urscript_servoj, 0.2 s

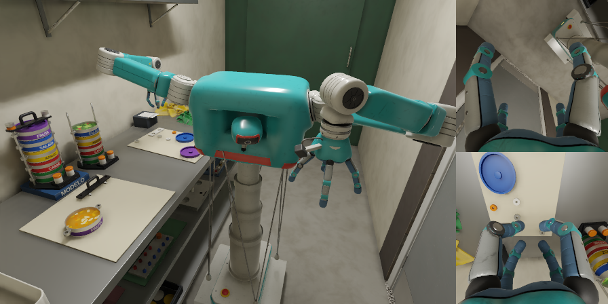R joints 99 99 92 108 -105 -78 -135, -222 -571 245, 0 0 -100, 63 -78 0, 34, tips 0 -24 123, 23 0 123, 0 23 123, -23 0 123. L joints 79 69 -48 110 -76 108 -28, 408 278 340, 0 0 -100, 0 -100 0, 126, tips 0 73 123, 73 0 123, 0 -73 123, -73 0 123. Torso joints 479. Base. Camera 959 227 696, -83 -28 -47, -32 95 0
servoj([1.7307, 1.7211, 1.6018, 1.8934, -1.8336, -1.3545, -2.3613]) # right
rq_move(187) # right
set_thumb([0.000, -0.024, 0.123]) # right
set_index([0.023, 0.000, 0.123]) # right
set_middle([0.000, 0.023, 0.123]) # right
set_ring([-0.023, 0.000, 0.123]) # right
servoj([1.3861, 1.2021, -0.8454, 1.9268, -1.3181, 1.8856, -0.4907]) # left
rq_move(0) # left
set_thumb([0.000, 0.073, 0.123]) # left
set_index([0.073, 0.000, 0.123]) # left
set_middle([0.000, -0.073, 0.123]) # left
set_ring([-0.073, 0.000, 0.123]) # left
set_torso([0.479])
set_base([0.000, 0.000, 0.0000])

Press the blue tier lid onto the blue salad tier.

servoj([1.7682, 1.8356, 1.6586, 1.8969, -1.7874, -1.2348, -2.4055]) # right
rq_move(186) # right
set_index([0.024, 0.000, 0.123]) # right
set_middle([0.000, 0.024, 0.123]) # right
set_ring([-0.024, 0.000, 0.123]) # right
set_base([0.000, 0.000, -0.0004])
